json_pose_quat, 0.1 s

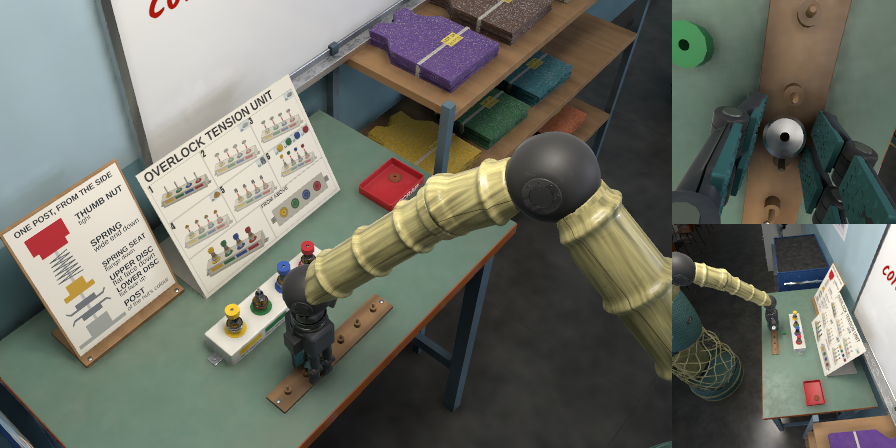R 711 137 27, 0 0 -100, -99 -14 0, 38. Camera 32 509 1291, 56 -36 -75, -55 -84 -1
{"arm": {"position": [0.711, 0.137, 0.027], "rotation": [0.001, -0.756, 0.655, -0.001], "gripper": 0.038}}

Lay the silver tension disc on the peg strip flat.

{"arm": {"rotation": [0.001, -0.757, 0.654, -0.001], "gripper": 0.027}}
